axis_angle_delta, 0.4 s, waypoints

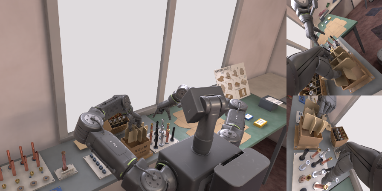R 526 -260 171, 0 0 -100, 71 70 0, 60, tips 13 -11 103, 13 88 104, 5 37 62, -9 34 56, -18 33 50. L 505 -48 180, 0 7 -100, 0 100 7, 18, tips 13 -18 105, 13 -60 105, 6 -38 53, -8 -36 47, -18 -35 43. Base. Camera -349 621 952, 68 -57 -46, -61 -79 8

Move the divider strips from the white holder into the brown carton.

right position: 0.0 0.0 0.0; thumb: 0.0 0.0 0.0; index: 0.0 0.1 0.0; middle: 0.0 0.0 0.0; ring: 0.0 0.0 0.0; little: 0.0 0.0 0.0
left position: 0.1 0.0 -6.0; rotation: -0.98 0.20 0.00 1.1; gripper: 0.3; thumb: 0.1 -1.5 -0.4; index: 0.2 1.6 -0.4; middle: 0.0 0.0 0.0; ring: 0.0 0.0 0.0; little: 0.1 0.1 0.1
base: 0.0 0.0 0.0
